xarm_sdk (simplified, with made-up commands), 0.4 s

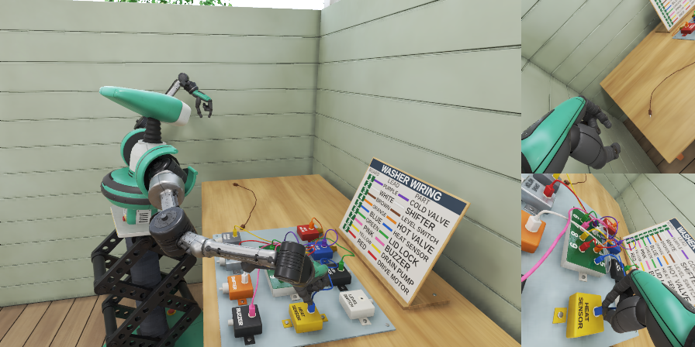R 247 -729 72, 20 -8 -98, 75 65 10, 0, tips 12 43 122, 17 55 125, 7 44 68, -10 41 61, -21 40 55. L 421 391 378, 0 -1 -100, -85 52 -1, 16, tips 15 -25 124, 16 -68 125, 7 -43 74, -10 -40 65, -21 -39 60. Base. Camera -155 -1183 594, 48 82 -32, 86 -51 0
right.set_servo_cartesian([246.6, -729.2, 72.1, 174.2, 10.8, 129.7])
right.set_gripper_position(0)
right.move_thumb(11.8, 43.4, 122.0)
right.move_index(16.9, 54.6, 124.7)
right.move_middle(6.6, 44.2, 68.1)
right.move_ring(-10.0, 41.4, 60.8)
right.move_little(-21.1, 39.7, 55.0)
left.set_servo_cartesian([421.0, 391.3, 378.4, -179.7, -0.6, -121.6])
left.set_gripper_position(140)
left.move_thumb(15.2, -25.1, 124.1)
left.move_index(15.5, -68.3, 125.1)
left.move_middle(6.5, -43.4, 73.9)
left.move_ring(-9.5, -40.2, 65.5)
left.move_little(-21.4, -38.9, 59.9)
base.move(0.0, 0.0, 0.0)

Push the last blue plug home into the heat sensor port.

right.set_servo_cartesian([244.8, -733.4, 58.2, 175.4, 9.8, 129.5])
right.move_thumb(16.4, 47.8, 121.2)
right.move_index(17.9, 45.6, 121.7)
right.move_middle(6.6, 44.2, 64.6)
right.move_ring(-10.0, 42.4, 57.7)
right.move_little(-21.2, 41.2, 52.5)
left.set_servo_cartesian([422.7, 386.3, 379.7, -179.9, -0.5, -121.6])
left.set_gripper_position(137)
left.move_thumb(15.7, -25.9, 124.4)
left.move_index(15.2, -68.8, 125.1)
left.move_ring(-9.5, -40.2, 65.2)
left.move_little(-21.2, -38.9, 60.0)
base.move(0.1, -0.2, 0.0)
